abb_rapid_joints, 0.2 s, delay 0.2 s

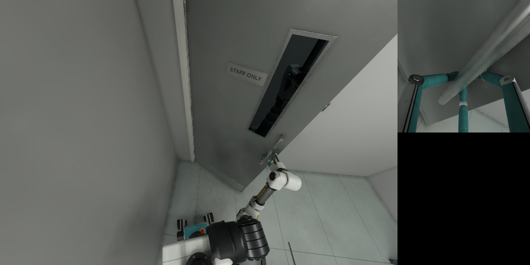R joints 9 14 51 136 34 -100 74, 440 -582 1028, 81 -18 -56, -22 -98 0, 7, tips 0 -10 200, 8 5 200, -8 4 199. Torso joints 385. Base. Head -10 52. Camera 67 -20 1903, 60 -10 -79, -17 -99 0
MoveAbsJ [8.9,13.9,51.0,136.0,34.1,-99.5,73.8], vmax, fine, tool0;
g_MoveTo 6.5;
Set_thumb [0.0,-10.4,199.7];
Set_index [8.4,4.5,199.5];
Set_middle [-8.2,3.7,199.0];
Set_torso [385.0];
Set_base [0.0,0.0,0.0];
Set_head [-9.9,52.1];

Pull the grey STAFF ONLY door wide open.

MoveAbsJ [11.2,15.2,47.4,132.1,31.5,-97.3,74.3], vmax, fine, tool0;
g_MoveTo 0.0;
Set_thumb [0.0,-4.9,198.0];
Set_index [8.6,4.8,199.2];
Set_middle [-8.9,4.3,200.0];
Set_base [-25.0,3.3,-0.1];
Set_head [-9.9,52.0];
